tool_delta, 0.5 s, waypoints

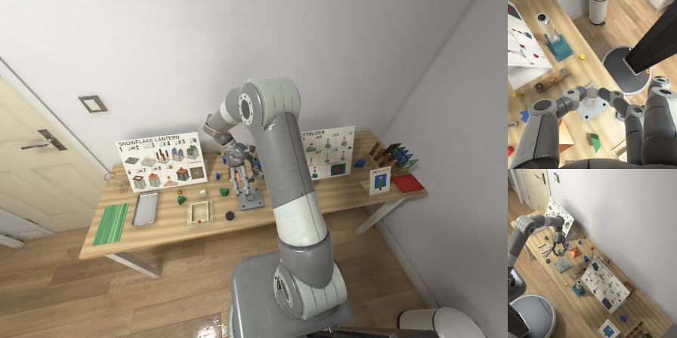R -4 679 522, 52 82 -24, -42 0 -91, 19, tips 0 -22 176, 30 108 170, 0 20 178, -30 106 171. Camera 1697, 0 77 64, 100 0 0

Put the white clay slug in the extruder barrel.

R626404563539500445485t500504499i500506495m500492497r500500500
